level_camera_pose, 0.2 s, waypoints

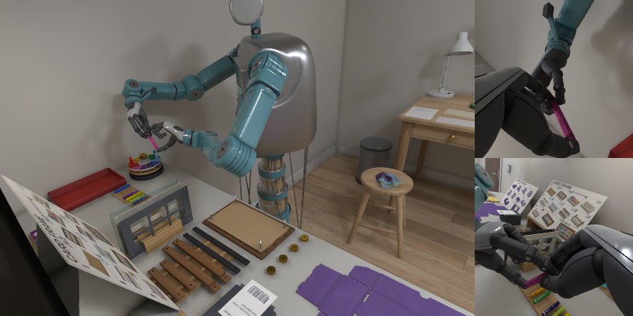R -377 434 1094, 44 85 -29, -18 -23 -96, 3, tips 15 37 124, 24 56 126, 7 55 125. L -355 457 1082, -88 47 5, 44 85 -29, 45, tips 16 -6 124, 15 -86 126, 7 -45 62. Base. Camera 1496, -3 46 89, 100 8 0
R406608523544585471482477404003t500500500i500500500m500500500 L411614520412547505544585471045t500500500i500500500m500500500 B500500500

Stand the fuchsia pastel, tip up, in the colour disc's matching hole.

R405609523544585471482477404000t501508498i499496499m500498498 Lt499501500i500499500
